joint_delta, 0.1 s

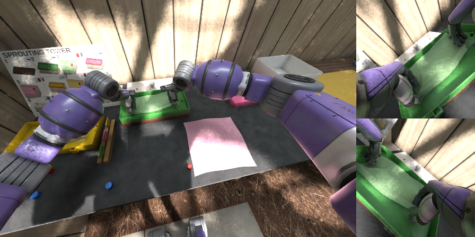R joints 100 32 -83 86 51 -64 51, 612 -84 54, -8 -1 -100, 98 17 -8, 25, tips 15 27 124, 21 67 125, 4 67 125, -13 67 122. L joints 78 29 -49 90 36 -78 34, 607 120 56, -8 1 -100, -99 14 8, 25, tips 15 -27 124, 21 -66 125, 4 -67 125, -13 -67 122. Torso joints 406. Base. Camera 169 -16 480, 61 -13 -78, -21 -98 0

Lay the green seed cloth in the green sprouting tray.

R506500504501506493497499t500500500m500501500r500500500 L506500503502505492498501t500501500i500500500m500499500r500500500
